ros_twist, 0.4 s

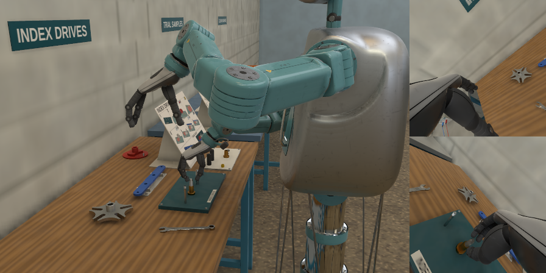R 472 -108 77, 5 4 -100, 95 31 6, 21, tips 15 28 124, 24 63 126, 6 64 125. L 430 280 387, 0 0 -100, -99 -17 0, 96, tips 15 12 123, 21 -106 124, 4 -106 125. Base. Camera 48 1169 632, 27 -92 -29, -96 -27 -2

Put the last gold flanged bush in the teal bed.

right_twist: {linear: {x: -0.016, y: -0.227, z: 0.085}, angular: {x: -0.02, y: 0.04, z: 0.00}}
right_gripper: {position: 0.042}
right_thumb: {thumb_x: 0.000, thumb_y: -0.009, thumb_z: 0.000}
right_index: {index_x: 0.000, index_y: 0.010, index_z: 0.000}
right_middle: {middle_x: 0.000, middle_y: 0.013, middle_z: 0.000}
left_twist: {linear: {x: 0.000, y: 0.000, z: 0.000}, angular: {x: 0.00, y: 0.00, z: 0.00}}
left_gripper: {position: 0.096}
left_thumb: {thumb_x: 0.000, thumb_y: 0.000, thumb_z: 0.000}
left_index: {index_x: 0.000, index_y: 0.000, index_z: 0.000}
left_middle: {middle_x: 0.000, middle_y: 0.000, middle_z: 0.000}
cmd_vel: {linear: {x: 0.000, y: 0.000}, angular: {z: 0.000}}
